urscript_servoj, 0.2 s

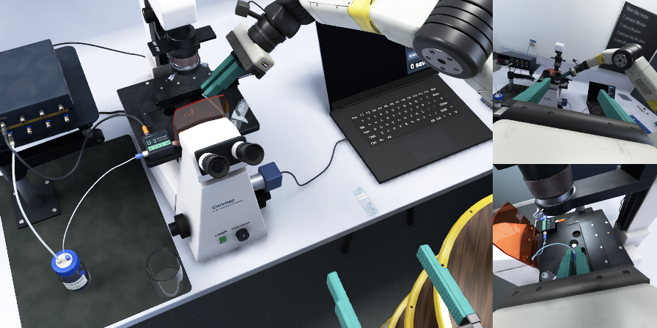R joints -15 53 -50 77 90 65 74, 830 -163 1017, 55 53 -64, 69 -72 1, 8. L joints 47 -2 -5 135 71 91 41, 427 216 1213, 60 -79 -9, -80 -61 4, 110. Camera 492 512 1791, 21 -55 -81, -93 -36 0
servoj([-0.2648, 0.9262, -0.8731, 1.3521, 1.5639, 1.1292, 1.2918]) # right
rq_move(236) # right
servoj([0.8244, -0.0346, -0.0869, 2.3569, 1.2394, 1.5959, 0.7242]) # left
rq_move(0) # left

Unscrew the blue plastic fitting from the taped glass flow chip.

servoj([-0.2501, 0.9456, -0.8378, 1.3493, 1.6661, 1.1381, 1.2278]) # right
rq_move(242) # right
